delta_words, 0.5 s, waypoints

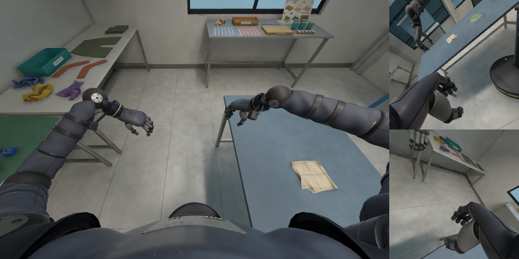R 185 473 393, 0 100 0, -69 0 72, 44, tips 15 17 124, 21 76 126, 4 76 125, -12 77 121, -28 79 109. L -245 504 341, 0 100 0, -100 0 1, 39, tips 15 -20 125, 21 -74 126, 4 -74 125, -12 -74 122, -28 -76 109. Base. Head 0 54. Camera 716, 0 81 58, 100 0 0

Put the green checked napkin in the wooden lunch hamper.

R right 0 close 1t500500500i500501500m500501500r500500500l500500500 L right 0 close 1t500501500i500500500m500500500r500500500l500500500 B505500476 E500500
